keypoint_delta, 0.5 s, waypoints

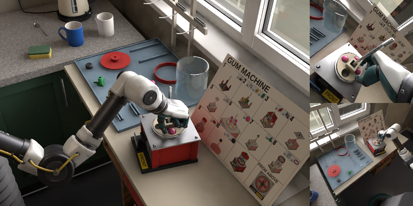R 56 830 826, 1 100 0, 88 -1 47, 21, tips 15 21 124, 15 72 125, 7 43 74, -10 41 64, -22 39 59. Base. Camera 969, 0 66 75, 100 0 0

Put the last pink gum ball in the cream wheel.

R491406520508499481511499494t500499500i500500500m500500500r500500502l501500499 B500500500
